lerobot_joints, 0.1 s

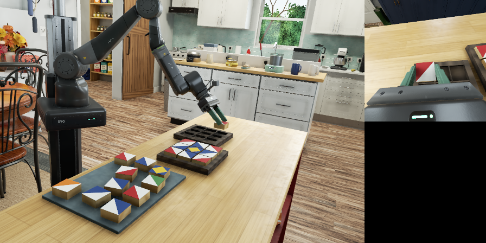R joints -54 58 88 -115 21 -44, 500 536 83, 64 33 -69, 46 -89 0, 49. Torso joints 483. Base. Camera 1415 -279 422, -80 53 -28, 53 84 8
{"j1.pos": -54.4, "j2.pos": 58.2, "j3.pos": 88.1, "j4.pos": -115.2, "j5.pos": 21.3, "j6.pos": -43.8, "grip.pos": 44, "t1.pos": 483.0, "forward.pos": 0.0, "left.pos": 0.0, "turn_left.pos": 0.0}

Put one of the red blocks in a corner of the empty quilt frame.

{"j1.pos": -54.3, "j2.pos": 59.1, "j3.pos": 87.6, "j4.pos": -116.5, "j5.pos": 21.6, "j6.pos": -41.8, "grip.pos": 35, "t1.pos": 482.9, "forward.pos": 0.0, "left.pos": 0.0, "turn_left.pos": 0.0}
